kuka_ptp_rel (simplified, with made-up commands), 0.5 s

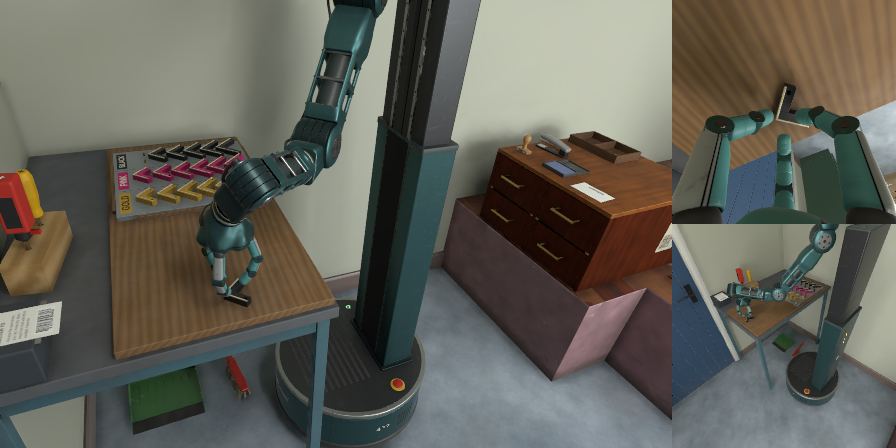R joints -46 34 71 -42 -112 -87, 448 285 922, 0 0 -100, -50 87 0, 31, tips 0 -24 152, 21 12 153, -20 12 152. Torso joints 751. Base. Camera 559 945 1487, -37 -75 -55, -91 40 6

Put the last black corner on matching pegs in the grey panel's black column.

PTP_REL {A1 -0.09, A2 -0.06, A3 -1.28, A4 0.33, A5 0.95, A6 1.01}
GRIP(31.6)
